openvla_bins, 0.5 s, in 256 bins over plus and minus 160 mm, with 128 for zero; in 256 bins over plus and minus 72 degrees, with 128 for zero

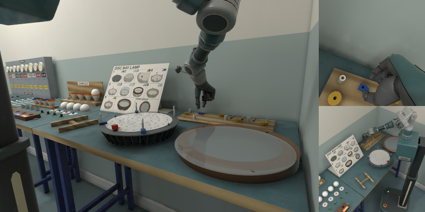R 205 -3 911, -3 96 27, 71 -17 68, 15, tips 15 26 125, 15 68 126, 6 44 74, -10 40 66, -21 39 60. Base. Camera 249, -5 -98 -21

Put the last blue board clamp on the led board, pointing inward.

128 148 133 128 135 131 42 128 128 128 128 128 128 128 128 128 128 128 128 128 128 128 128 128 128
